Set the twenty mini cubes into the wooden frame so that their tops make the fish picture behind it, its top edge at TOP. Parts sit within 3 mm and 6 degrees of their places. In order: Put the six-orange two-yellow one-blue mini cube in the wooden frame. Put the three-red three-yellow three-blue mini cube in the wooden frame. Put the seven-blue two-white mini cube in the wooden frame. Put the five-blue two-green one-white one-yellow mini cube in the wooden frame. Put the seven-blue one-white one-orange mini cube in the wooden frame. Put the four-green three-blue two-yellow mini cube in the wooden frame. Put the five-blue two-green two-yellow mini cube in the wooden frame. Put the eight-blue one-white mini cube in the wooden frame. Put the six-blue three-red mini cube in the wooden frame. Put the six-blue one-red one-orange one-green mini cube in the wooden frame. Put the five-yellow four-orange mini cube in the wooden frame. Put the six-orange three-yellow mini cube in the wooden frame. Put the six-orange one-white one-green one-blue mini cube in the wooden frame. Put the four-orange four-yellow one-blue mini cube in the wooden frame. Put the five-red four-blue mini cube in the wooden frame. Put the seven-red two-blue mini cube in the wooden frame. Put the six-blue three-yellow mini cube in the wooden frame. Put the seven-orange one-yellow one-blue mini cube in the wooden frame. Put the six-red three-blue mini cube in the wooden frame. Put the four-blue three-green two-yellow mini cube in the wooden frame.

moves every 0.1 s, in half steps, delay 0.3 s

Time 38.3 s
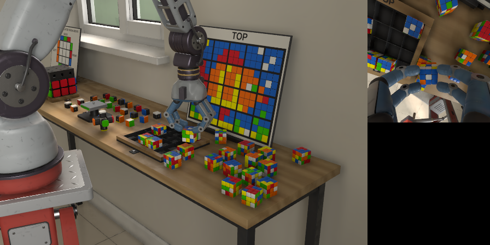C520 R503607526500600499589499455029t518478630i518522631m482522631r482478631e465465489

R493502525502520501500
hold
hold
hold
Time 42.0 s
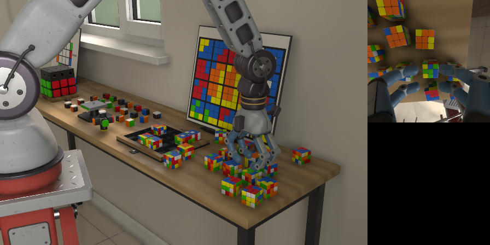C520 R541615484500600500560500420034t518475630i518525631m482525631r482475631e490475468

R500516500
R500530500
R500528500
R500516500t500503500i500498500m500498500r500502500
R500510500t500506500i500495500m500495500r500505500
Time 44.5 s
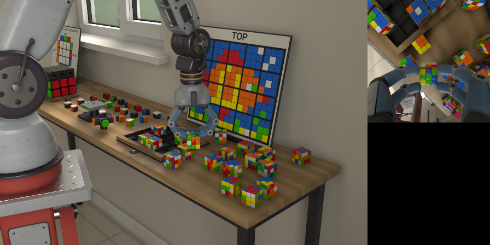C520 R503607513500600499598500518029t518478630i518523630m482522630r482477631e465463484

R459506532501466503500
R480502515501482503500
hold
hold
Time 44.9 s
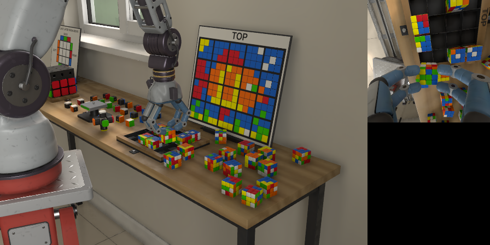C520 R488608525501600499581500558029t518478630i518523630m482522630r482477631e457462492

R500506500502498501500
R499516502500496500500
R499530502
R500538500
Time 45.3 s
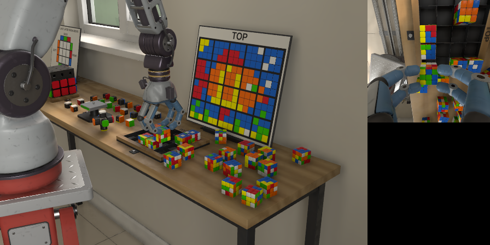C520 R484609528500600499574501567029t518478630i518523630m482522630r482477631e456462493

R501538498
R500532500t500504498i500494497m500495498r500506497
R500522500t500501499i500498499m500498499r500502499
R500512500t500499500i500501500m500501500r500499500
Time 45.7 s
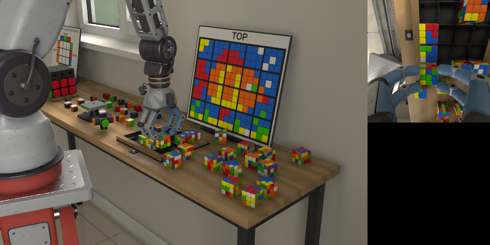C520 R484614528500600499573501568029t518478630i518523630m482522630r482477631e458466497

hold
Rt500498500r500499500
Ri500502500m500502500r500498500
Rt500498500m500503500r500498500
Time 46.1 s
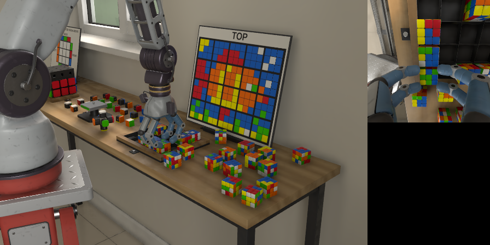C520 R484619528500600499573501568029t518478630i518523630m482522630r482477630e461469500

R500498500
R500488500
R502478496
R507474484
R516478465500504500500
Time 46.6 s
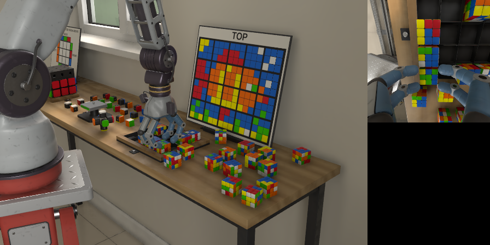C520 R484619528500600499573501568034t518475630i518525630m482525630r482475631e461469500

R527488440500508500500
R534502423500508500500
R530506437500506500500
R518506460500504500500
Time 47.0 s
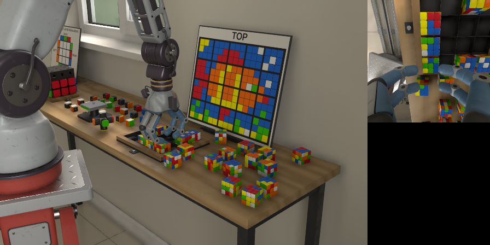C520 R486614524500600499574501568034t518475630i518525630m482526630r482475631e460465495

R508504482
R501502492
hold
R500500500
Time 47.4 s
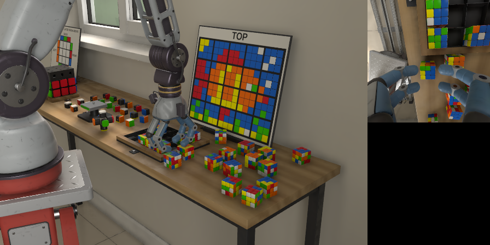C520 R492615511500600500577500564034t518475630i518525630m482526630r482475631e465464488

R500504500
R500516500
R500528500
R500526500
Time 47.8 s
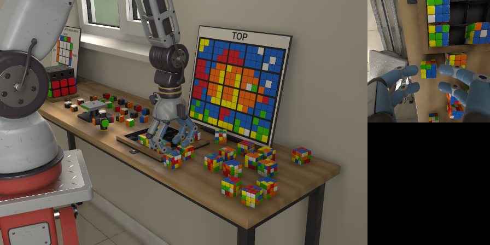C520 R492615511500600500577500564034t518475630i518525630m482526630r482475631e465464488

R500518500t500503500i500499500m500499500r500502500
R500508500t500506500i500495500m500495500r500505500
R500504500
R500502500i500496500m500495500r500504500
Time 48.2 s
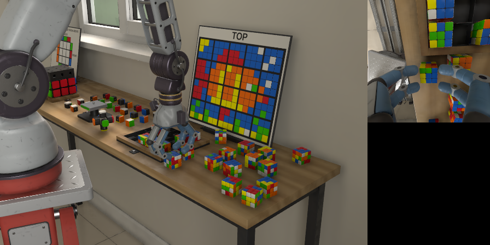C520 R492620511500600499577501564034t518475630i518525630m482526630r482475631e468467490

R500500500t500499499i500497498m500498499r500502499
R500490500t500502498i500494497m500495497r500505497
R500478500t500504498i500491496m500493496r500508496
R500462500i500492497r500509496
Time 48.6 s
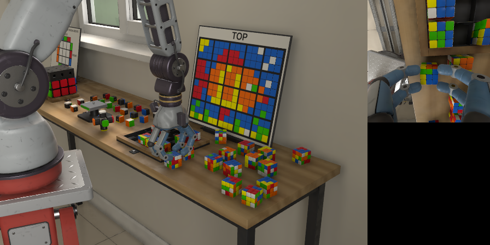C520 R492621511500600500577500564029t518478631i518523631m482522631r482478631e469468491

R497452503
R487454520
R473464541
R455474565500498500500
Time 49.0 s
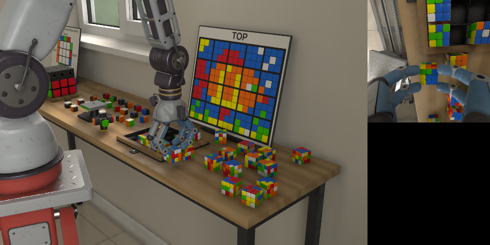C520 R492616511500600500577500564029t518478630i518523630m482522630r482478631e466465488

R442480586
R433490599500496500500
R431498600
R435504596
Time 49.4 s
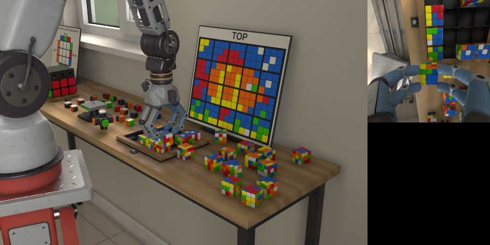C520 R484608521500600499576500565029t518478630i518523630m482522630r482478631e457461488

R442506586501498503500
R455508565
R470508543502498501500
R487504520
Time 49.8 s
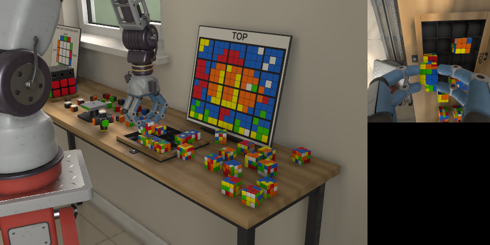C520 R470607542501600499575500566029t518478630i518523630m482522630r482478631e448462499

R495500506
R500500500
hold
hold
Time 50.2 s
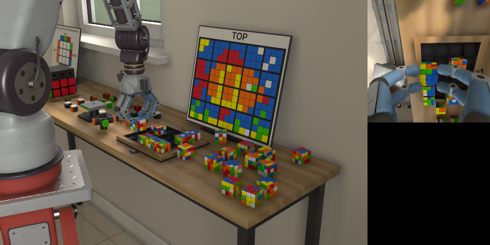C520 R465609550500600499574500567029t518478630i518523630m482522630r482478631e444465505

hold
R500506500500498500500
R498516499
R498530499500498500500
R501538498
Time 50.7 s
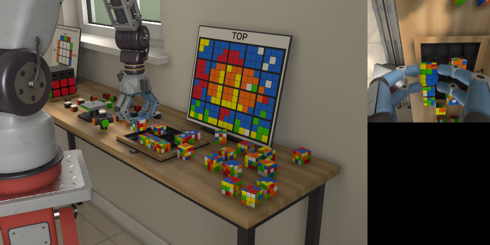C520 R465609550500600500574500567029t518478630i518523630m482522630r482478631e444465505

R502538501
R500532500t500504498i500494498m500495499r500507497
R500522500t500501499i500498499m500498499r500502499
R500510500t500499500i500501500m500501500r500499500
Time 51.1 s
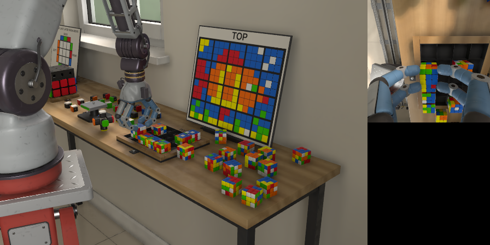C520 R465615550500600499573500568029t518478630i518523630m482522630r482478631e446468508

R500504500
Rt500498500i500502500r500498500
R500500500t500497500i500502500m500503500r500497500
Ri500502500
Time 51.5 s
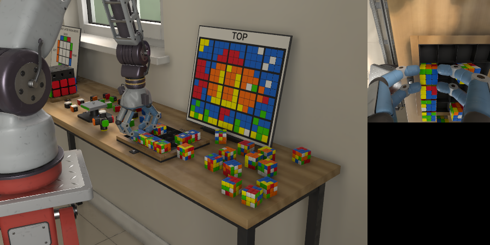C520 R465619550500600500573500568029t518477630i518523630m482522630r482477631e447472511

R500498500
R500488500
R503478497
R518474484500502500500
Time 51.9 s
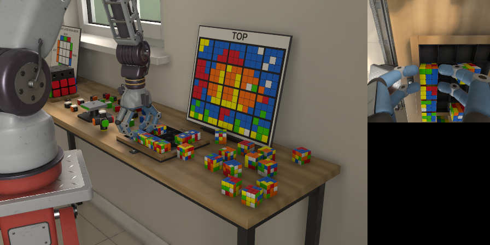C520 R465619550500600500573500568035t518475630i518525631m482525630r482475631e447472511

R536476468498504499500
R559482452500506500500
R579490437500508500500
R590494426500510500500
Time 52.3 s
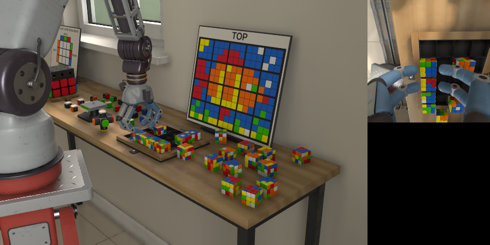C520 R467615547500600500574500567035t518474630i518525631m482525630r482474631e447469508

R593494424498510499500
R594496422498510499500
R595500420500510500500
R595502420500510500500
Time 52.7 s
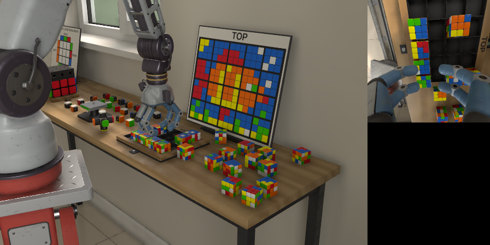C520 R482613536500600500578500563035t518474630i518525631m482525630r482474631e456466500

R596504423498510499500
R594506422499508497500
R594508422499508497500
R587508427498510499500
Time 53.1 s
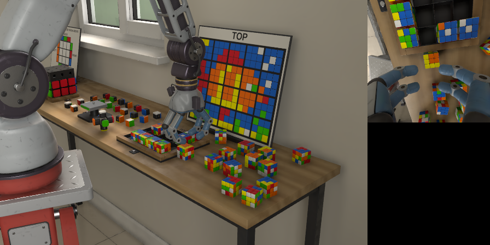C520 R505613517499600500583501556035t518474630i518525631m482525630r482474631e468467489

R576510438498508499500
R557508451499506497500
R539506467499504497500
R520502485
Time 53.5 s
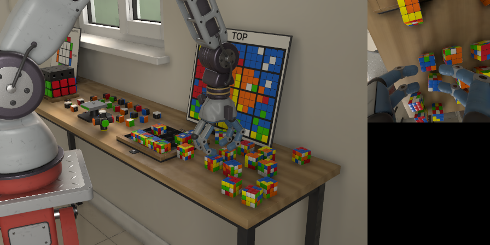C520 R524614501499600500586501551035t518474630i518525631m482525630r482474631e479470479

hold
R500500500500500500500
hold
hold
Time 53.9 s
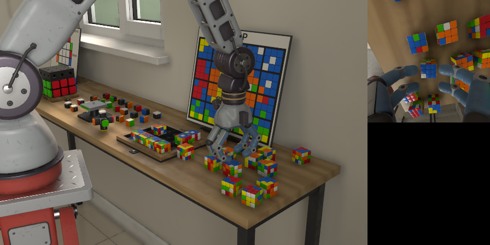C520 R531615495500600500587500549035t518474630i518525631m482525630r482474631e484472475

R500516500
R500530500
R500528500
R500516500500502500500t500503500i500498500m500499500r500502500
R500510500t500506500i500495500m500495500r500505500
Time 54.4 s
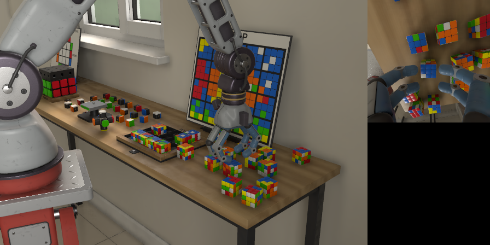C520 R531616495500600500587500549035t518474630i518525631m482525630r482474631e485473475

Rr500505500
Ri500496500m500495500r500504500
Rt500500499i500497499m500499499r500502499
R500490500t500502498i500494497m500495497r500505497
